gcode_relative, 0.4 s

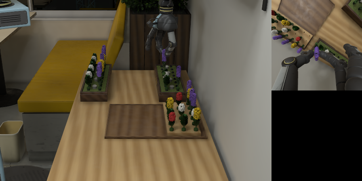R 721 -337 269, 0 0 -100, -4 100 0, 16, tips 0 -21 175, 30 95 176, 0 19 177, -30 95 176. Base. Camera -223 -1707 780, 46 80 -39, 87 -50 0

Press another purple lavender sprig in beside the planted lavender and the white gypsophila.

G91 G1 X83.0 Y37.6 Z-9.6 A-0.1 B0.3 C6.2 S1.8
